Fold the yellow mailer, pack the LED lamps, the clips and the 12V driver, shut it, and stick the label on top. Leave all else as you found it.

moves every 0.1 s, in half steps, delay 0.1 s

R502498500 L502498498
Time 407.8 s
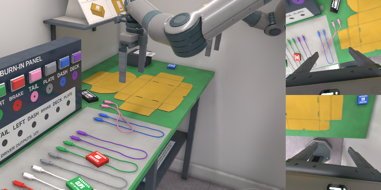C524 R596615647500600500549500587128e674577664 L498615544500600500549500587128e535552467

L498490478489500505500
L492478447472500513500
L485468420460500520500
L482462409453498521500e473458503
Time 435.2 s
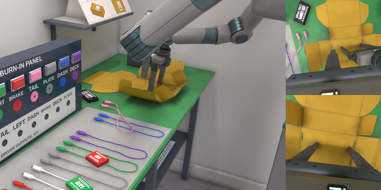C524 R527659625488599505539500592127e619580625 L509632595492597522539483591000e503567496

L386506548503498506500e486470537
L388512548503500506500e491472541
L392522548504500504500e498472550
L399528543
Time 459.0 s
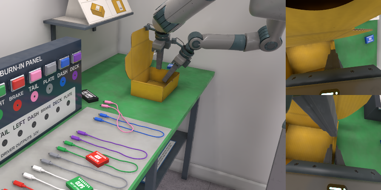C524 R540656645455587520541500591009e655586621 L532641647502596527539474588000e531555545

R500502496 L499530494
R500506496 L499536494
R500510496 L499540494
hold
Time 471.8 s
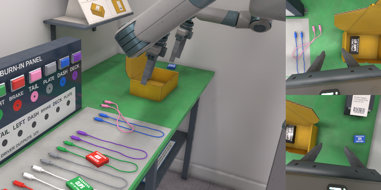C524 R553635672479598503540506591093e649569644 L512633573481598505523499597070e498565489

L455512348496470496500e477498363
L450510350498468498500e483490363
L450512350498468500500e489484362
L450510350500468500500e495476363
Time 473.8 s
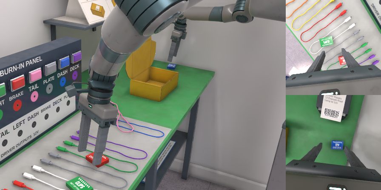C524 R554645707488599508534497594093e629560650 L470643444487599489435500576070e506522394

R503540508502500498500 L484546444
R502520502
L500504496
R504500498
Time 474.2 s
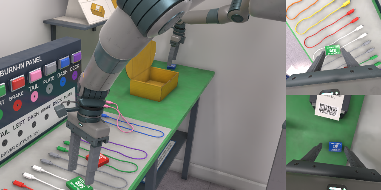C524 R554651709489599509534496594093e624561649 L467650434488599488430500571070e507522393

hold
hold
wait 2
L504498502
L504498502
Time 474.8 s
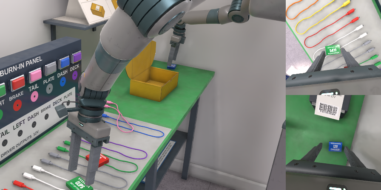C524 R554651709489599509534495594093e624561649 L467650434488599488430500571070e507522393

hold
hold
R506502501500500500512 L501506492500498502522
R510510501 L499518488500496502500
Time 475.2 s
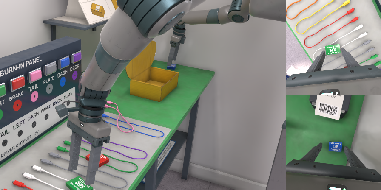C524 R554651709489599509534495594093e624561649 L467650435488599488430500571070e507522393

R510528499 L499534488500496500500
R506542499 L499544494
R502536498 L500534498
hold
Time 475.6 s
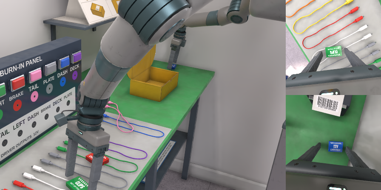C524 R555658709489599509534496594105e621561647 L467658433488599488429500570092e508527395

hold
L504498500
hold
hold
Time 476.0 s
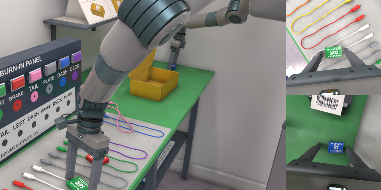C524 R555658709489599509534495594105e620561647 L467658433488599488429500570092e508528395

hold
R502498500
hold
R504498500
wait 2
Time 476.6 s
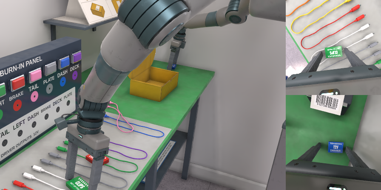C524 R555658709489599509534495594105e620561647 L467658433488599488429500570092e508528395

hold
R502498500500500500460 L502498500500500500475
R502498500500500500460
R502498500500500500462
hold
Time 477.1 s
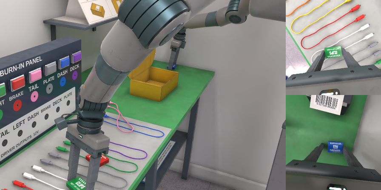C524 R555658709489599509534495594061e620561647 L467658433488599488429500570069e508528395

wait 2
R502498498500500502497
hold
R502484498 L502480500
R502458498 L502448500
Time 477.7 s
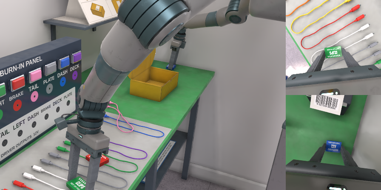C524 R555658709488599509534496594061e621561647 L467658433488599488429500570069e508527395

R501434488 L509426523500504502500
R502422468498502500500 L523426561500514502500
R499426439498504500500 L539444605500522500500
R497440417496508502500 L546464630500528500500
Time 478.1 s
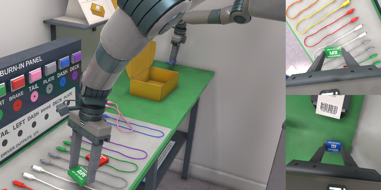C524 R555649707488599509534496594061e628561649 L468648437487598488431500572069e507522393

R493452403496508502500 L548478644500530500500e479558546
R491460396496510502500 L548484646500530500500
R492460394496510502500e534516488 L548484646500530500500
R494462395494510501500 L550484646500532500500
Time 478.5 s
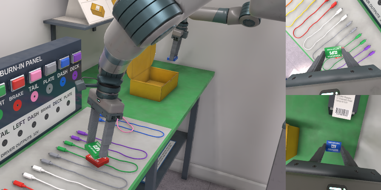C524 R554639691488599508539497592061e638565648 L476643462485598490445500583069e504530399

R498468413 L552484647500532500500
R498482447 L552486647500532500500
L552484647500530500500e476574604
L550484646500530500500e477568614
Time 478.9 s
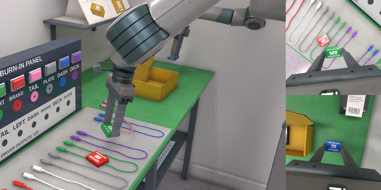C524 R553633675488599507543499590061e643567646 L486640491484598494464500593069e500547418

L550484648500532500500e478562620
L550484646500532500500e484558627
L552484645500532500500e487552631
L552484645502530500500e493546636
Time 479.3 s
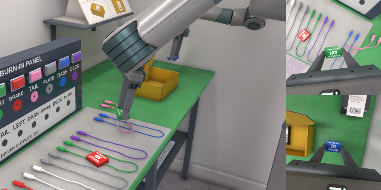C524 R553633675488599506543500590061e642567646 L494638518483598497483500599069e496558440

L552484645502530500500e495538638
R502498498 L550484646502532500500e500530643
L550484646500532500500e504522645
L550484646500532500500e510514646
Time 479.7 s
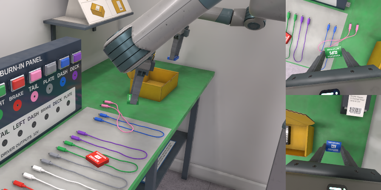C524 R553634675488599506543500590061e642567646 L502636541482598500500500600069e495563458

L552486645500530500500e516508645
L554486643502528500500e522502641
L559490641502526500500e531500640
L563494640502522500500e541498639
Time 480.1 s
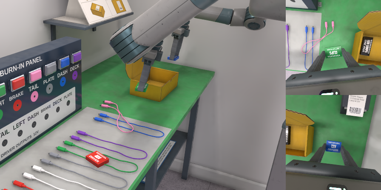C524 R553634676488599506543500590061e643567646 L512633571483598503521500598069e499565491

L565496638502518500500e551494639
L565498638502516500500e559490635
L567498636502516500500e568486632
L567500636502516500500e574480631
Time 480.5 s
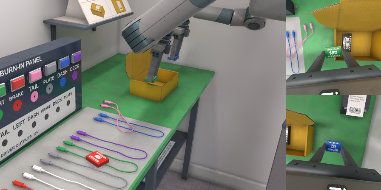C524 R553634676488599506543500590061e643567646 L523633597483598505532501595069e509564515

L567498636502516500500e582472630
L567498636502516500500e590464627
L554498611502512500500e579466603
L531498564e550478560
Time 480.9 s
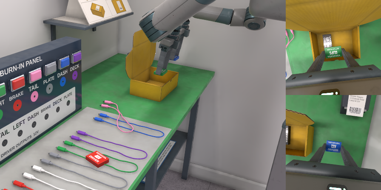C524 R553634676488599506543500590061e643567646 L533633619484599506540501592069e520560533

hold
hold
hold
hold
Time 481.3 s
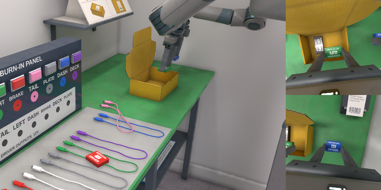C524 R553634676488599506543500590061e642567646 L537633627484598507543501590069e526557540

hold
hold
hold
hold
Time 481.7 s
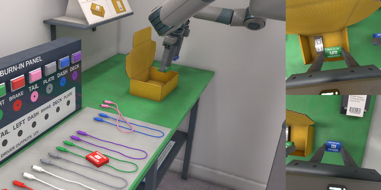C524 R553634676488599506543500590061e643567646 L537634627484598507543500590069e526557540

hold
L498534496
L498572496
L499600494
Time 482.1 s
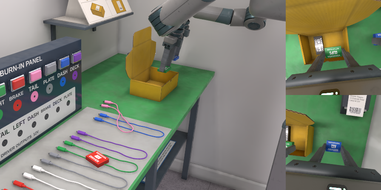C524 R553634675488599506543500590061e643567646 L537635627484598508543500590069e526557540

L499600494
L499584494
L501562494
L500534496
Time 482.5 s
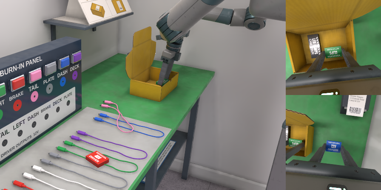C524 R553634676488599506543500590061e643567646 L536652627484598507543501590069e534562541

L500512498
hold
hold
L500498496
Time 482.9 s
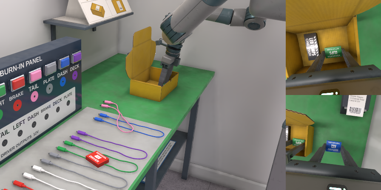C524 R553634676488599506543500590061e642567646 L536657627484598507543500590069e537563541

hold
L501498494
hold
hold
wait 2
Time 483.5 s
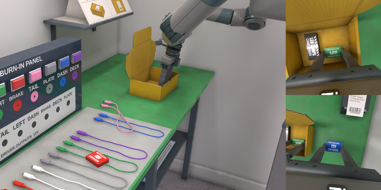C524 R553634676488599506543500590061e642567646 L536657626484598507543500590069e537564541

R488496479 L500466496500500500512e480488502
R476496461 L500432496
R466496446 L498394498
R466496446 L495382489
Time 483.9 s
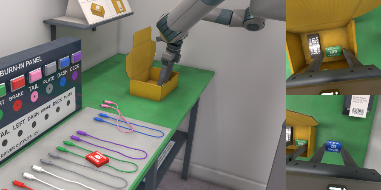C524 R550633671488599506543500590061e640569644 L536648626484598507543500590081e531562540

R464498444 L480392466
R466498446 L463420433502500500500e418490443
R466498444 L444454407
R466496444 L434478390502500500500
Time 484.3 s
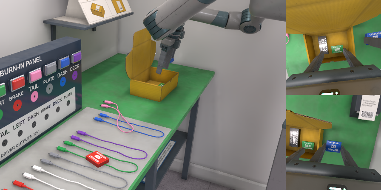C524 R543633661488599506543500590061e635571641 L531632617483598509543499590081e517560530

R466498444 L431494382502500498500
R466498444 L431498382e427510383
R466498446 L431498384502500500500e431502384
R466496446 L431496384502500500500e437496382
